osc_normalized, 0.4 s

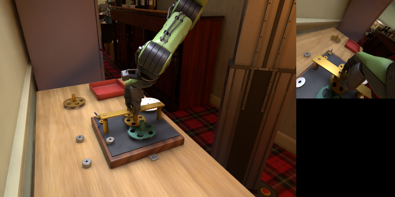R 292 -451 103, 1 -1 -100, -74 -67 0, 23, tips 15 27 124, 24 65 125, 6 65 125, -10 40 59. Base. Camera 840 -248 430, -86 -24 -44, -27 96 1

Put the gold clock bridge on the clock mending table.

[-0.001, 0.001, 0.159, -0.068, -0.062, 0.000, 0.84, 0.000, 0.000, 0.000, 0.000, 0.000, 0.000, 0.000, 0.000, 0.000, 0.000, 0.006, -0.009, 0.000, 0.000, 0.000]
